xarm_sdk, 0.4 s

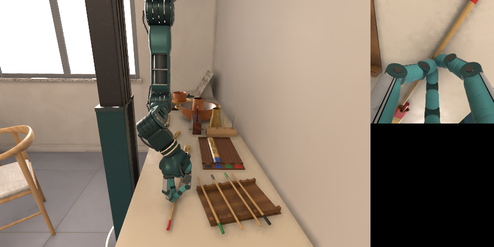R 122 -345 24, -1 -1 -100, -98 21 0, 2, tips 0 -2 150, 11 6 155, -11 7 155. Base. Camera 107 -855 460, 8 93 -35, 100 -8 1
arm.set_servo_cartesian([122.2, -345.1, 24.4, 179.8, -0.7, -102.4])
arm.set_gripper_position(12)
arm.move_thumb(0.0, -2.1, 149.9)
arm.move_index(11.2, 6.5, 154.9)
arm.move_middle(-11.3, 6.5, 154.8)
base.move(0.0, 0.0, 0.0)

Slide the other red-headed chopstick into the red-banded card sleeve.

arm.set_servo_cartesian([121.6, -329.4, 23.9, 179.8, -0.7, -102.4])
arm.set_gripper_position(1)
arm.move_thumb(0.0, 11.6, 141.6)
arm.move_index(0.7, 0.7, 149.5)
arm.move_middle(-1.5, 0.4, 149.7)
base.move(-0.1, 0.0, 0.0)
